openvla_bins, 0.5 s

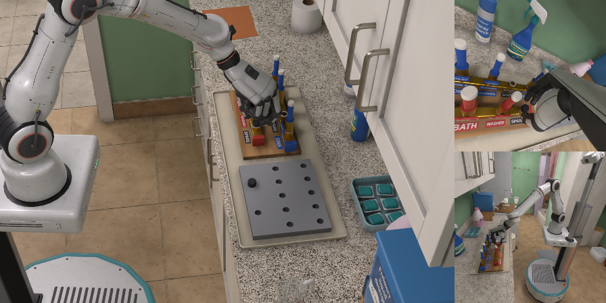R 84 -103 1870, -1 71 71, 93 27 -26, 30, tips 22 41 176, 34 92 178, 9 92 177, -14 58 90, -31 56 82. Camera 1352, 0 -71 -71

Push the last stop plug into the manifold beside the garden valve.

117 138 91 135 76 95 56 128 128 128 128 128 128 128 128 128 128 128 130 128 127 130
